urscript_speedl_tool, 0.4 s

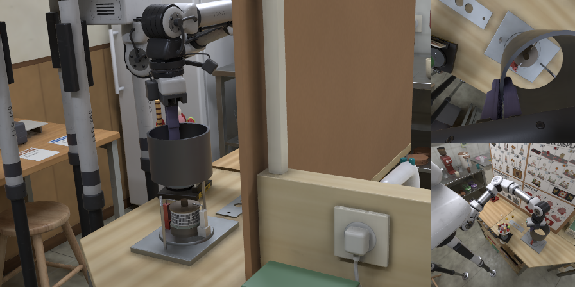R -105 345 1203, 1 100 0, 25 0 -97, 4. Base. Camera 551, -2 29 96, 100 6 0

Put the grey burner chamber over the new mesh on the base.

speedl(in_tool([-0.001, 0.000, 0.017, 0.00, 0.00, 0.02]), a=5)
rq_move(255)
set_base([0.000, 0.000, 0.000])
